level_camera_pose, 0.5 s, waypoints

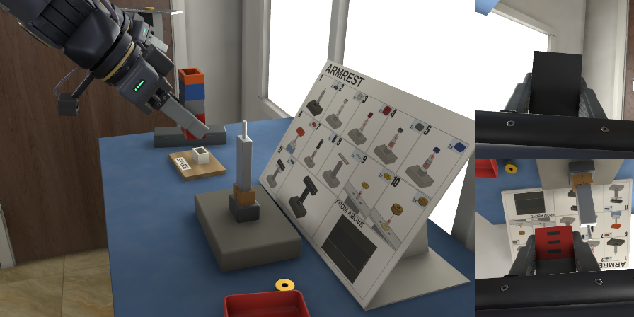R -62 218 592, 67 70 22, -31 0 95, 40. L -219 223 1184, 46 50 73, -85 0 53, 49. Base. Camera 467, 0 42 91, 100 0 0
R484554398567570522469500595040 L445556546546550573415500553049 B500500500

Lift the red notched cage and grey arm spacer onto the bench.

R481596393567571522469500595001 L446556546546550573415500553039
